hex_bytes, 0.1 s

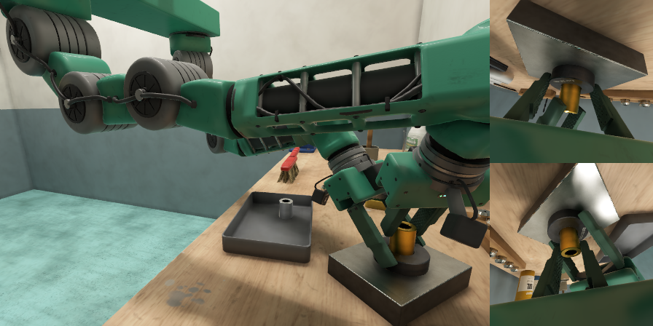R 226 197 348, 3 87 50, -100 1 3, 31. L 227 227 338, 36 76 -54, 84 0 55, 71. Base. Camera 278, -1 24 97, 100 3 0

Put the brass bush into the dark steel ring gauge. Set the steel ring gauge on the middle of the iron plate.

8047FC8038217F6844D0D8008008008008008006EC800800800
